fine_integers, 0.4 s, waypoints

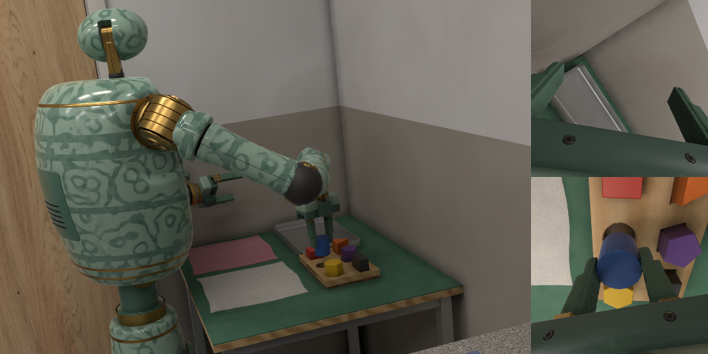R 455 -195 93, 0 0 -100, 100 -7 0, 40. L 451 222 188, 99 -14 -5, -6 -70 71, 110. Base. Camera -538 -1502 656, 53 82 -22, 82 -56 -12
45483,-19534,9329,22991,21374,17,4042,45055,22165,18775,18111,6138,16279,11000,0,0,0

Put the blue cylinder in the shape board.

45601,-19550,7788,23011,21276,89,3055,45003,22125,18818,18106,6111,16293,11000,2,4,0
